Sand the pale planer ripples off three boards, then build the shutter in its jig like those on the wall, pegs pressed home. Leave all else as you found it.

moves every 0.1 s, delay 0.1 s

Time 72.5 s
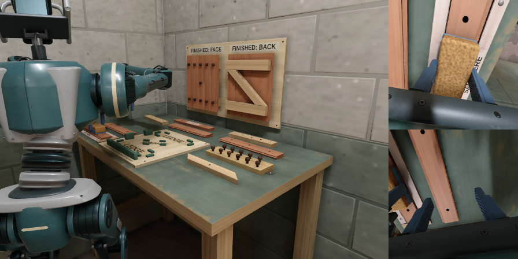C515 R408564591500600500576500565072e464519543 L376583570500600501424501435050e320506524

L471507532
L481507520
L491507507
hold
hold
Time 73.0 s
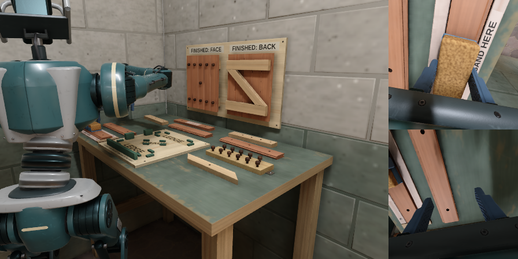C515 R408564591500600500576500565072e464519543 L367583581500600501424501435050e319511525

L497498501
L498488501
L500472500
R499499499 L500460497
R492501496 L495456491
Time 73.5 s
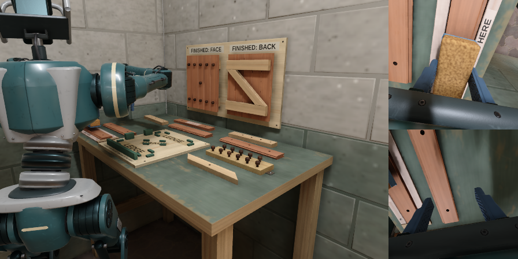C515 R408565592500600500576500565072e464519543 L367573581500600501424500435050e318506524

R482504492 L490460484
R471507486 L483473473e470473486
R463509482 L477488464e462477483
R458510479 L474496460e459482481
R456510478500501500500 L474499459e461487480
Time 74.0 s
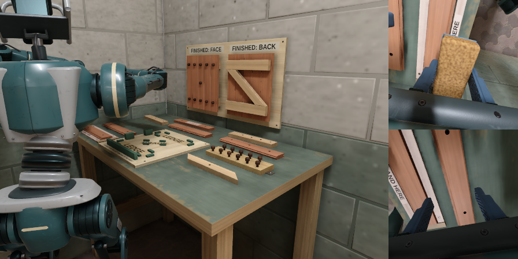C515 R394568585500600500576500565072e458520545 L358561568500600501424500435050e306494518

R457509479 L476500461e464490479
R461509481 L478501464e469492480
R470507486 L483501473e477495484
R480505490e485499501 L488501481e484497489
R490502495 L494501491499500500500e492499494
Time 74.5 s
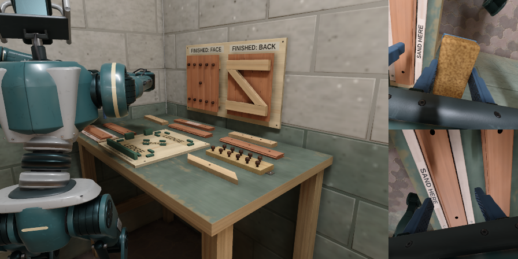C515 R374572574500600500576500565072e443522548 L347561548500600500424500435050e287489506

L498500497
hold
hold
R499509500
R498520499
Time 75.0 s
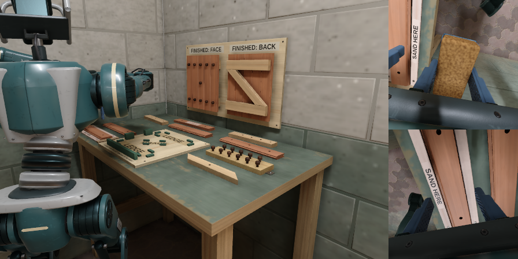C515 R373573574500600500576500565072e443522548 L346561548500600500424500435050e286489505

R497526499
R498526499
R499524500
R500520500
R500511500
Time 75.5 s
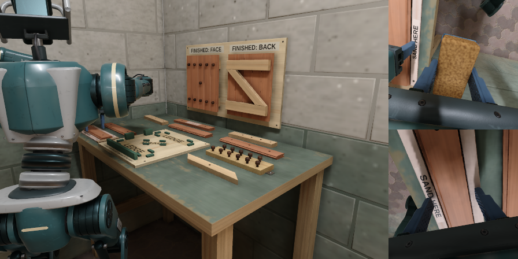C515 R372586574500600500576500565072e442529548 L346561548500600500424500435050e286489505

hold
R500500500
hold
R500500500500500500460
R500500500500500500460
R500500500500500500460
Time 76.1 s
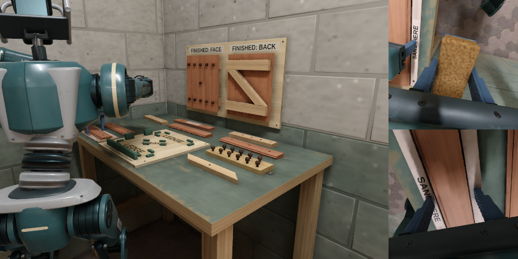C515 R372587574500600500576500565061e442529548 L346561548500600500424500435050e286489505

R500500500500500500460
R500500500500500500490
R500500500500500500490
R500498500499500500490 L500500499
R500491500499500500490 L501500494
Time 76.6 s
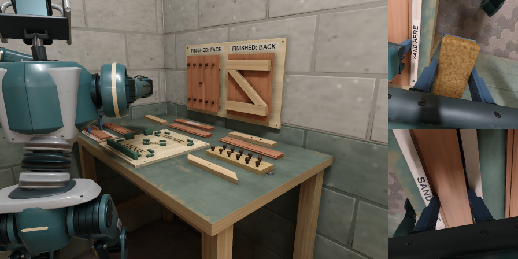C515 R372587574500600500576500565049e442529548 L346561548500600500424500435050e286489505

R501481501500500500500 L502500489
R505470504 L503499487
R511464509 L502499488
R523473518 L501500493
R533486526
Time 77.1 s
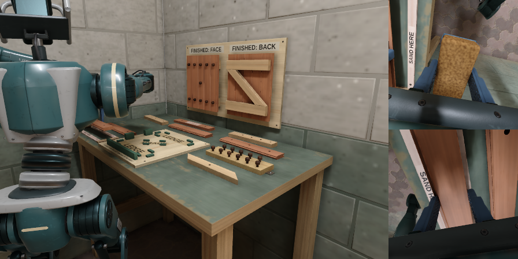C515 R376574577500600500576500565049e443524548 L347561542500600500424500435050e285488504

R539495531
R539498532 L500500500
R539499532
R539500531
R540500531
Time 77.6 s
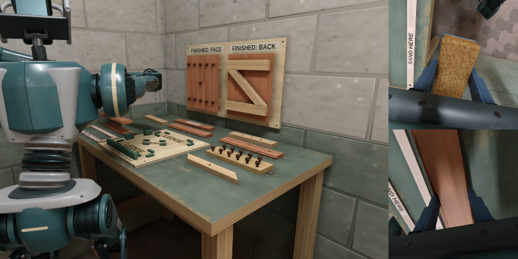C515 R398572595500600499576501565049e454522546 L347561542500600500424500435050e285488504

R537503530
R529516523
R519528515
R510530508
R503524502
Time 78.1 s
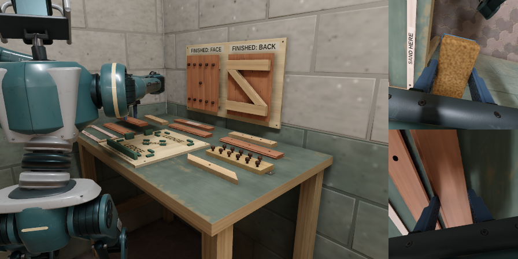C515 R412581606500600499576501565049e455526546 L347561542500600500424500435050e285488504

R499518499
R499511500
R500506500
hold
hold
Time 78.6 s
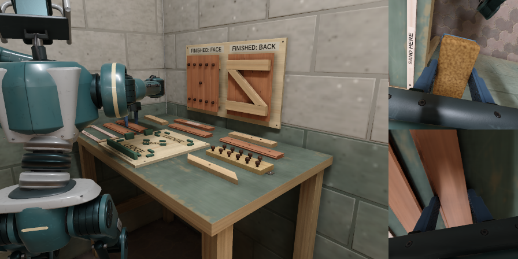C515 R411587606500600500576500565049e455529546 L347561542500600500424500435050e285488504

R500500499500500500523
R500499499
hold
R500497501
R499488501
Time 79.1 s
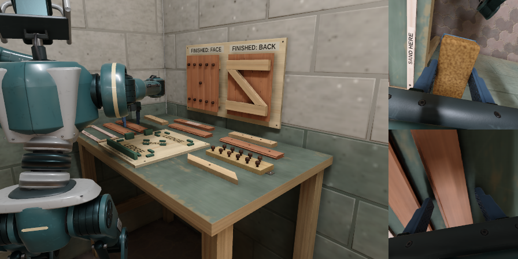C515 R412587606500600500576500565072e455529546 L347561542500600500424500435050e285488504

R501478500
R511470499
R523467499500500499500
R538477498501499498500
R549490497
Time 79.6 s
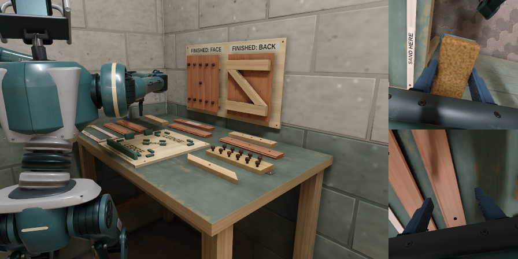C515 R418573606501600501576499565072e459523545 L347561542500600500424500435050e285488504

R555499497501500499500
R554501497501500498500
R554501497501499498500
R554500498501499498500
R555501498502500498500
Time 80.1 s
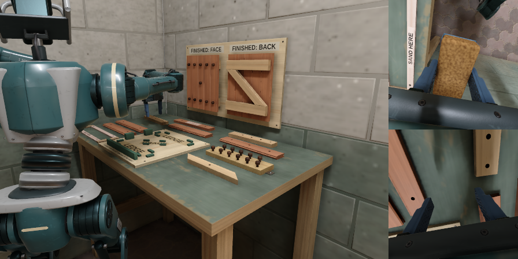C515 R450573605504600503575495566072e480522536 L347561542500600500424500435050e285488504

R555501497502500498500e524498483
R555501497501500498500e521497482
R554500497501500498500
R554501497501499498500
R555501497502499498500
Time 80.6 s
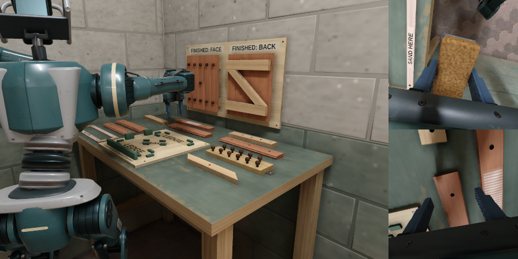C515 R480573603507600506574491566072e491522527 L347561542500600500424500435050e285488504

R553501497
R549501497501500498500
R537501498501500498500
R526500499
R513500500
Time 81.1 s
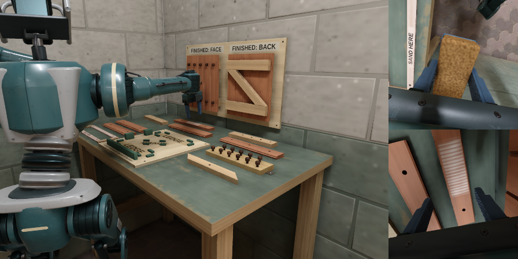C515 R503574602509599508574488566072e495522524 L347561542500600500424500435050e285488504

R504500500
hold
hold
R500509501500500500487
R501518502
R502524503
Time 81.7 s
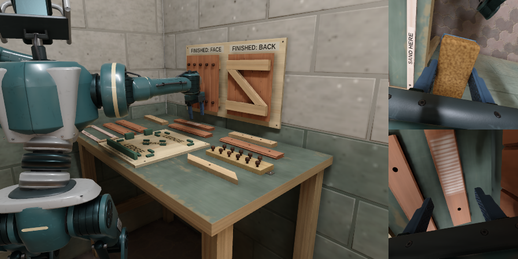C515 R504576603509599508574488566072e495523524 L347561542500600500424500435050e285488504

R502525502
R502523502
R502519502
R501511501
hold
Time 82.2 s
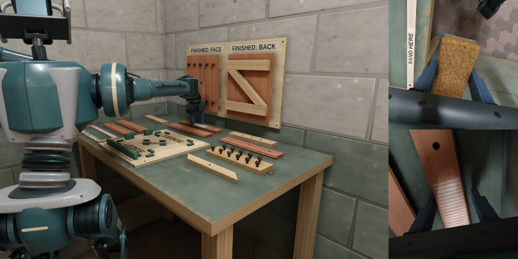C515 R505588604509599508574488566059e493528525 L347561542500600500424500435050e285488504

hold
hold
R500500500
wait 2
R499500499500500500496
R498500498499500502500
R496499497497500503500
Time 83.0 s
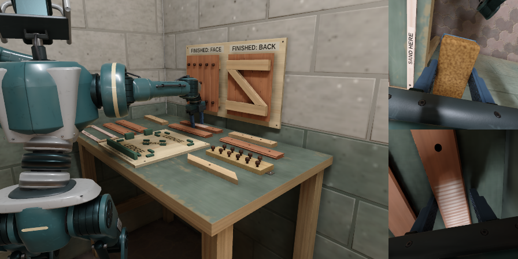C515 R504588604509599508574488566055e493528525 L347561542500600500424500435050e285488504

R495498496496500504500
R494498496496500505500
R495498495497501504500
R496499496497500503500
R497500497498500502500
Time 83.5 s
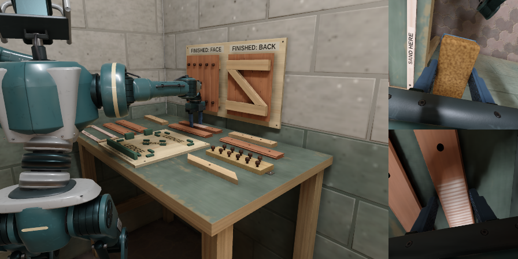C515 R502587601501600501575498567055e492528527 L347561542500600500424500435050e285488504

R498500499
hold
hold
R500500500500500501460
R500500500500500501460
R500500500500500500460
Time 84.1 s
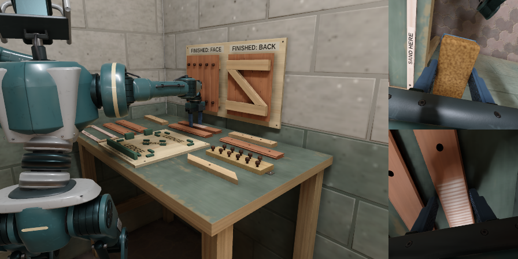C515 R502587601500600500575500567055e491528527 L347561542500600500424500435050e285488504

hold
hold
R500500500500500500460
R500500500500500500490
R500500500500500500490
R500495500500500500490
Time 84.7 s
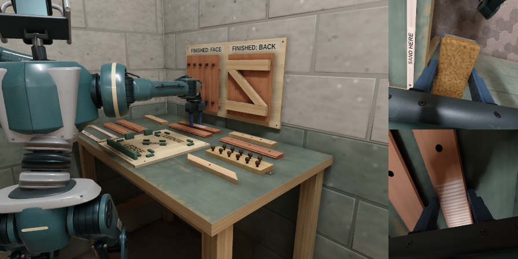C515 R501587601500600500575500567049e491528527 L347561542500600500424500435050e285488504

R500485500
R496473499
R487463497
R474467493
R460482489
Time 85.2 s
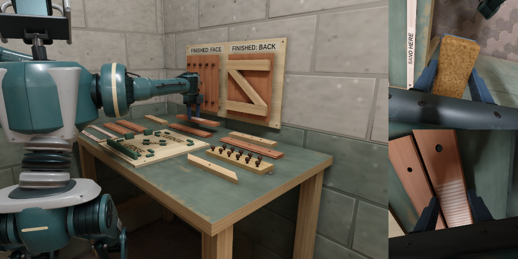C515 R498575600500600501575499567049e493524526 L347561542500600500424500435050e285488504

R451494487e507495492
R449498487
R448499486
R448500486499501501500
R449500486
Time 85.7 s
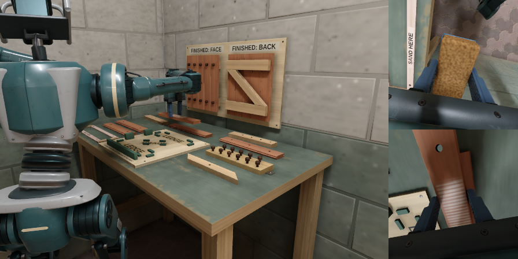C515 R471572592501600501575499566049e496522522 L347561542500600500424500435050e285488504

R449500487
R448500487
R448500486
R449500486
R449499486e483496515
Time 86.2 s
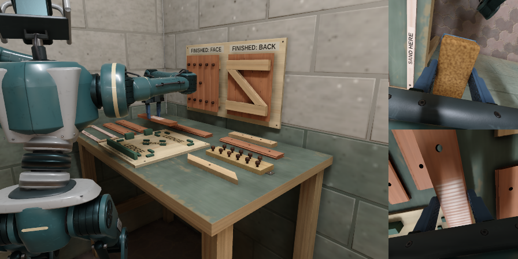C515 R441572584500600500575500566049e490522528 L347561542500600500424500435050e285488504

R448499486
R449499486500501500500
R449500487
R449500487
R448500486
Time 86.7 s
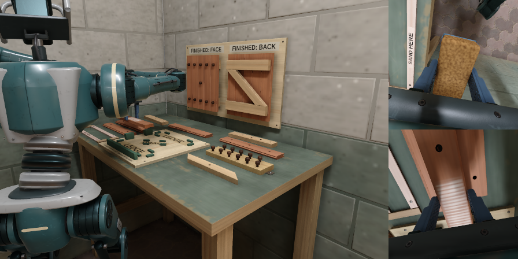C515 R416572577500600500576500565049e480521536 L347561542500600500424500435050e285488504

R449499486
R449499486
R449500486
R453506487
R461516489
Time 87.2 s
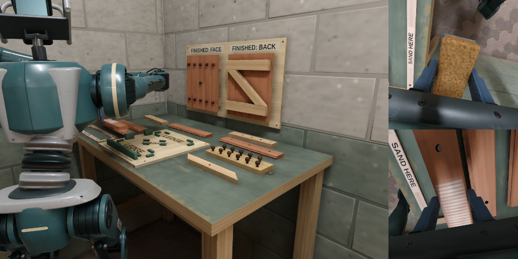C515 R386573569501600500576500565049e457522546 L347561542500600500424500435050e285488504

R475523493e480508505
R489523497e493508501
R498516499e499508500
R501508500e500504500
Re501499500
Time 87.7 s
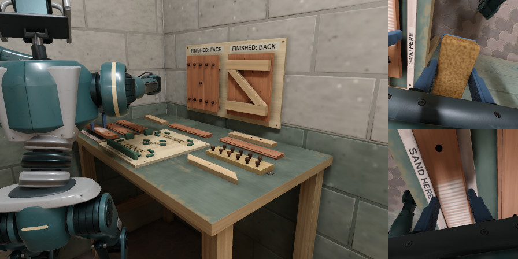C515 R380583567500600500576500565049e451526547 L347561542500600500424500435050e285488504

hold
hold
hold
hold
R499504499500501500500
R498509498500502500500
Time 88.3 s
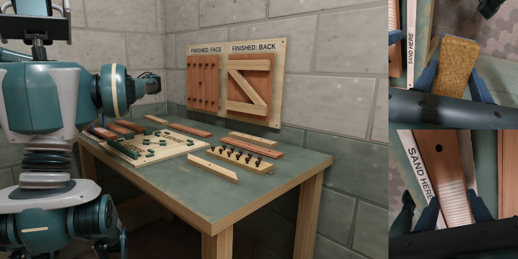C515 R380583566500600500576500565049e451526547 L347561542500600500424500435050e285488504

R498511499
R499509500
R499505500
hold
L500500500
hold
R499504500500500501517
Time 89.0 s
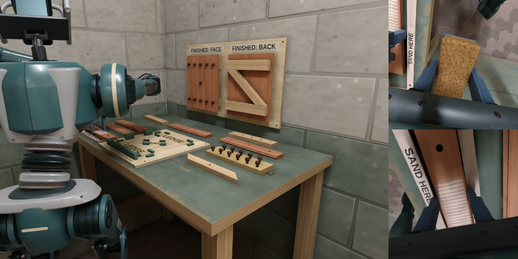C515 R379586566501600500577499564049e451527547 L347561542500600500424500435050e285488504

hold
R500501500
R501497500
R500495500
R500488500
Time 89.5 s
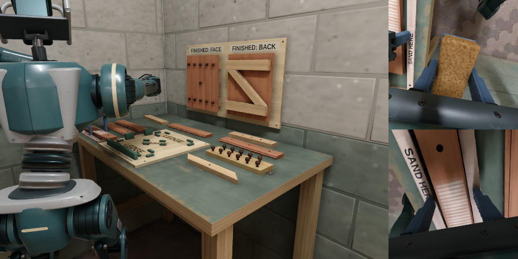C515 R379587566500600500577500564066e451527547 L347561542500600500424500435050e285488504

R500477500 L501500502
R503464500 L505502509
R508456502 L509504518
R523462505 L515506529
R539473508 L519507539e529508522
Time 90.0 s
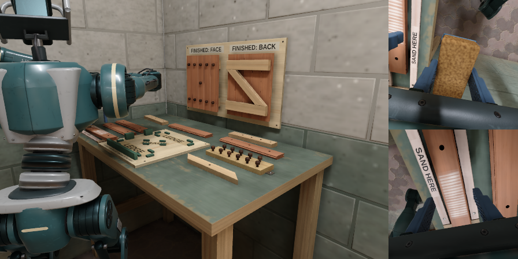C515 R381572566500600500577500564066e453521546 L349562546500600500424500435050e288489506

R550487510 L523508544e535511523
R553496511 L523509546e538516523
R552500511 L523510547e540520521
R549500510 L522511545
R539500507 L518522535
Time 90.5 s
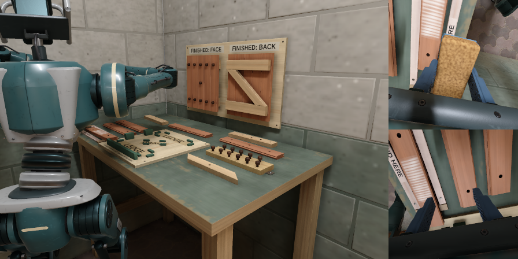C515 R408565572499600500577500564066e476518538 L362567572500600499424499435050e311499521

R527500505 L512534524
R513500503 L505535513
L501529505
L500519501
L500513500
